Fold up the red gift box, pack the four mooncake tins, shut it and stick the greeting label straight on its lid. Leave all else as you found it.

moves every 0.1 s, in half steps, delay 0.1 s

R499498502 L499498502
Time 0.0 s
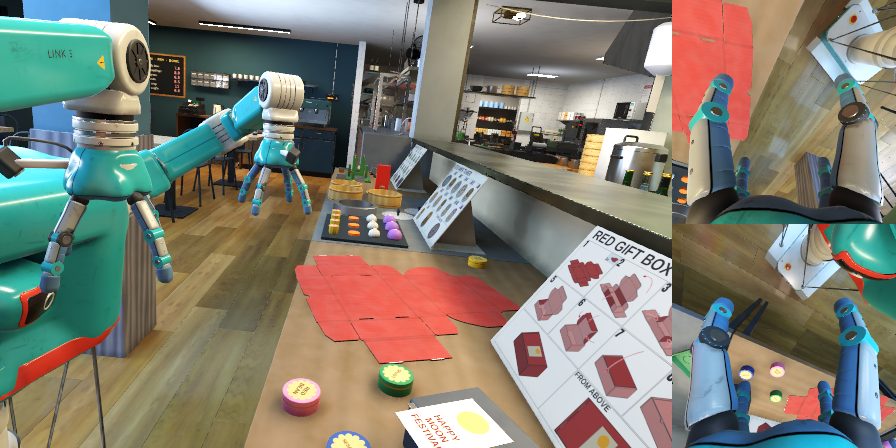C514 R443542361500600499532501595126t500427623i572500623m500572623r428500623e434502290 L475542454499600500468499405126t500573623i573500623m500427623r427500623e435514508

R497494500 L497494500
R497482500e504500501 L497482500e500490500
R497468500e506492505 L497468500e500474500
R497458500e504480505 L497456500e500464500
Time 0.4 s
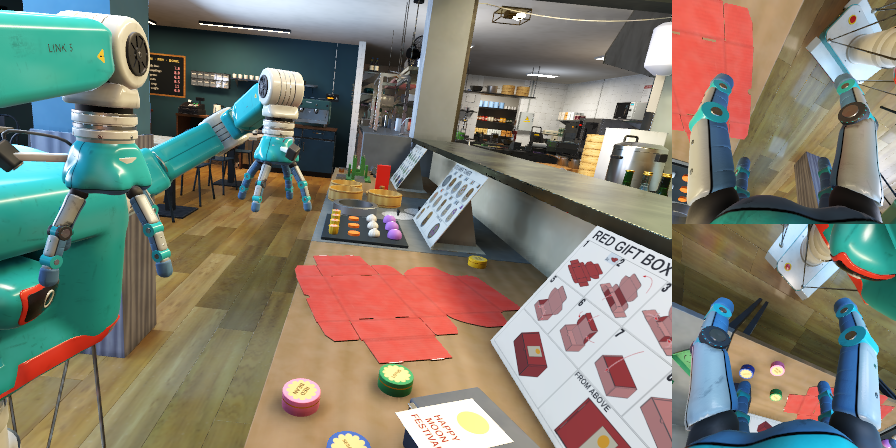C514 R442539361500600499532501595126t500427623i572500623m500572623r428500623e435501290 L475540454499600499468499405126t500573623i573500623m500427623r427500623e435513508

R497450500e501474506 L497448500e501460498
R499454502e499472504 L499452502e498460499
R500460500e499472504 L500460500501500498500e497460500
R499464502e500472503 L500464500e496460502
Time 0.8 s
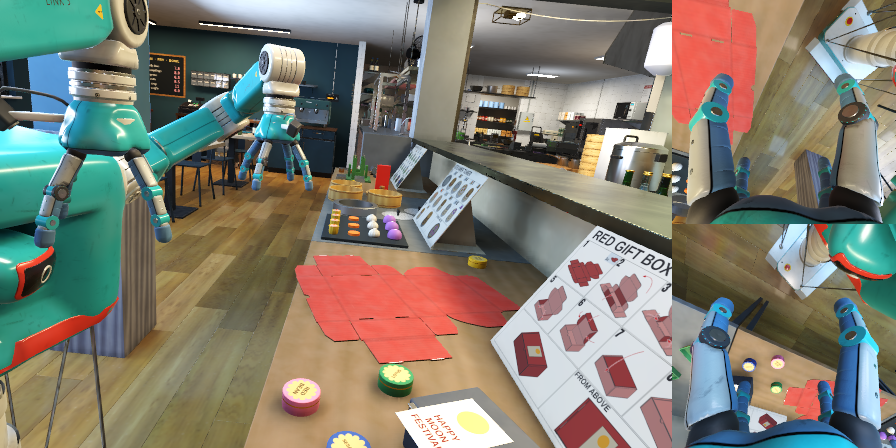C514 R442529361500600499532501595126t500427623i572500623m500572623r428500623e435496291 L475530454499600499468499405126t500573623i573500623m500427623r427500623e435505508

R497458500e499470502 L497458500e497458500
R498458499e499468502 L497458500e494458501
R500460500e499468502 L500460500e494458501
R500462500e499470502 L500460500e496458499
